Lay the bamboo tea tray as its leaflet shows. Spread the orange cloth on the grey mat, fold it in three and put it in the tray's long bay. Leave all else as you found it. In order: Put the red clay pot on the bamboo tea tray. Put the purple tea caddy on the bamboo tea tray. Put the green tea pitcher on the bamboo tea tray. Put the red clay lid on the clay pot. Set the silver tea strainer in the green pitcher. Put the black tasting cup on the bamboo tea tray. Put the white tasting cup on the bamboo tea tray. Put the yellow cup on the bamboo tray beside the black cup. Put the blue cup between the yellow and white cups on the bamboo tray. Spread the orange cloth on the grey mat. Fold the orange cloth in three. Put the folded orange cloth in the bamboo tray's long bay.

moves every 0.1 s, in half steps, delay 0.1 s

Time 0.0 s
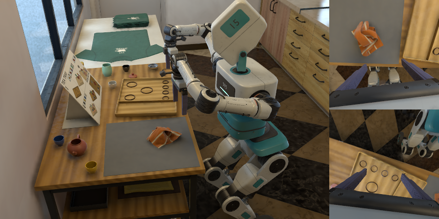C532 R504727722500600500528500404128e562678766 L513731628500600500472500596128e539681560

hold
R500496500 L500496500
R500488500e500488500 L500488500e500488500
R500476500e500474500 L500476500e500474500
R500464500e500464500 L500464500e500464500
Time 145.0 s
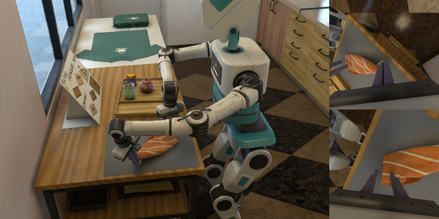C532 R500757606500600500410500456045e498682681 L462745539518593532449537423002e525680517

R500510500500500500494
R496504498
R493502497500500500494
R493502495500500500494
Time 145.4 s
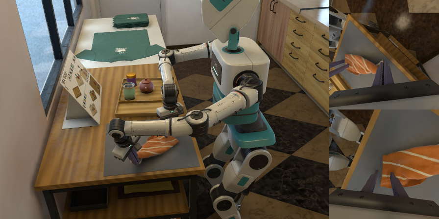C532 R500760606500600499410499457039e498684681 L462745539518593532449537423002e525680517

R489502495
R491502496500500500494
R491502496
R494502498500500500494
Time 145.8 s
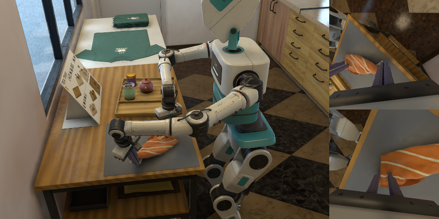C532 R498760605500600500410499457027e498684680 L462745539518593532449537423002e525680517

hold
R498502499500500500494
hold
R500502500500500500494
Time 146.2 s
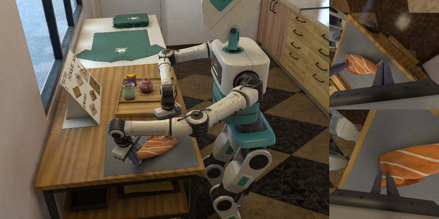C532 R497760604499600500410499457015e498684679 L462745539518593532449537423002e525680517

hold
R502502501501500498497
hold
R502502501500500500497
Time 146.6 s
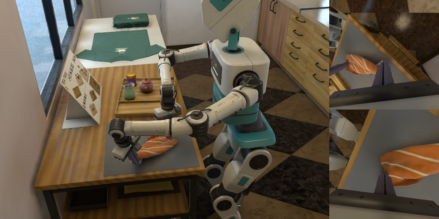C532 R497760604500600500410499457002e498684679 L462745539518593532449537423002e525680517

hold
hold
R502498501501500498504 L500496500
R501492503 L498490499
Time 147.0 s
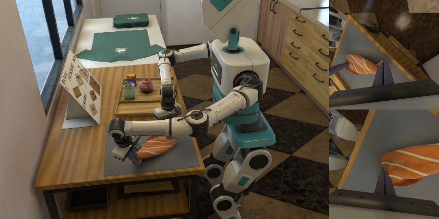C532 R497760604499600499410499457002e498684679 L462745539518593532449537423002e525680517

R494480504500500500500 L497480501499500502500
R486468507501498503500 L497474503498500504500
R475458514502496505500 L496466505495500507500
R465448518501494507500 L493460508494502510500
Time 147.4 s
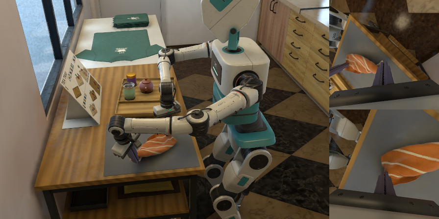C532 R496756605499600500410499456002e498681680 L461741539517593532448536423002e525678516

R453438526503492510500 L488454513492502514500
R444430531502492512500 L486450514489502517500
R436428534503490514500 L485448515487502521500
R428428538503488514500 L483450519486502523500
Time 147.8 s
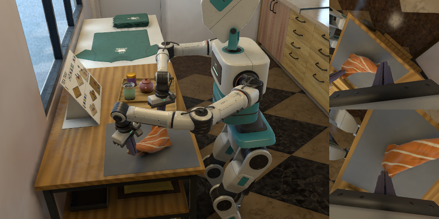C532 R486743610492600501413493451002e497673685 L459732541508597525444525421002e528673513

R424430538505488515500 L482452518486502523500
R423434540504488517500 L482454518486502523500
R423436540501486518500 L482454518486502523500
R423438540501486518500 L479456519488502525500
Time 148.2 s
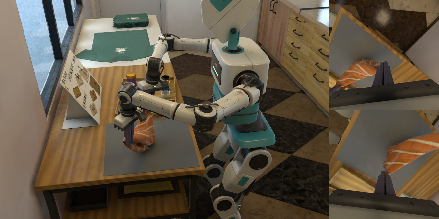C532 R469727618481598502419485443002e498664691 L455721545491599514440506420002e530668510

R423444540502486516500 L481458520488500525500
R423448540502486516500 L481460520488500525500
R429454536500486515500 L482466518489500521500
R438458531498488514500 L485470515490500520500
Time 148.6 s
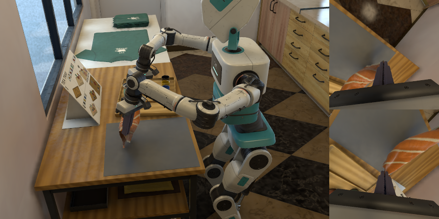C532 R452715627469595500428476435002e499659697 L451711550473596504440486421002e532664509

R449466524499490513500 L488476513491500516500
R462474519501492509500 L490480509493498512500
R473484513500496506500 L493486508496498509500
R484492508500498504500 L496494505498500506500
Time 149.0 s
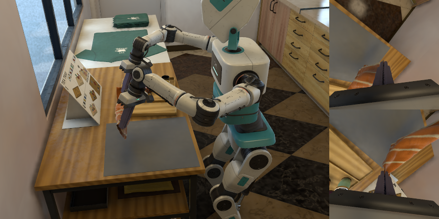C532 R441707633461592496436470429002e501657701 L448706552461592497443474422002e531662510

R496502505 L502504501
R506512500 L508512501e507500494
R519524501499500497500 L519526501499500497500e507504492
R529534503500500496500 L530534501500500494500e512508487
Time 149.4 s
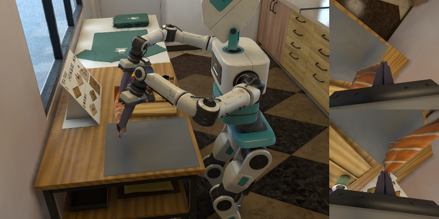C532 R439707634460591496437469429002e501657702 L448706553459591496444471422002e532662509

R546544504500500494500 L544544503501500492500
R561550504501500492500 L560550505501500492500
R575548507500500489500 L575548507499500491500
R585546509501500487500 L585546509500500489500
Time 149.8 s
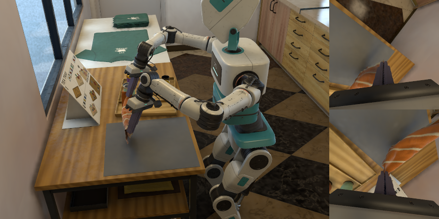C532 R449716635463593496436472429002e501661707 L457715554463593496443474422002e536665505

R591550509502500486500 L589550509502500486500
R592552508502498486500 L591554509502500486500
R586560507502498486500e505522519 L586562507502500486500
R579568509502500486500e504522512 L577568508502500486500
